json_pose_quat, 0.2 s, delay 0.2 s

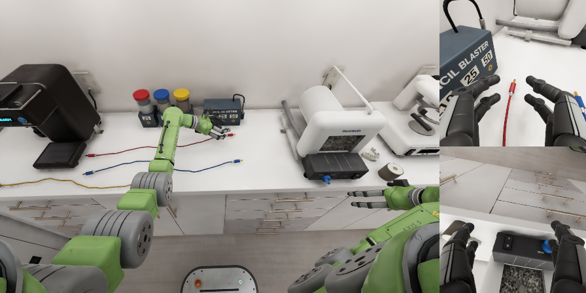R 359 -558 79, 47 -4 -88, -16 98 -13, 126, tips 18 -74 147, 18 74 147, -18 74 147, -18 -74 147. L 715 -39 66, 27 -80 -53, -95 -32 0, 43, tips 18 29 146, 18 -30 147, -18 -30 147, -18 30 147. Base. Camera 110 -4 680, 63 -2 -78, -3 -100 0
{"right": {"position": [0.359, -0.558, 0.079], "rotation": [0.240, -0.092, 0.965, -0.044], "gripper": 0.126, "thumb": [0.018, -0.074, 0.147], "index": [0.018, 0.074, 0.147], "middle": [-0.018, 0.074, 0.147], "ring": [-0.018, -0.074, 0.147]}, "left": {"position": [0.715, -0.039, 0.066], "rotation": [0.283, 0.713, -0.507, 0.393], "gripper": 0.043, "thumb": [0.018, 0.029, 0.146], "index": [0.018, -0.030, 0.147], "middle": [-0.018, -0.030, 0.147], "ring": [-0.018, 0.030, 0.147]}, "base": [0.000, 0.000, 0.000]}

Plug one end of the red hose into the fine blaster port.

{"left": {"position": [0.722, -0.053, 0.051], "rotation": [0.284, 0.713, -0.507, 0.393], "gripper": 0.033, "thumb": [0.018, 0.024, 0.146], "index": [0.018, -0.024, 0.147], "middle": [-0.018, -0.024, 0.147], "ring": [-0.018, 0.024, 0.147]}}
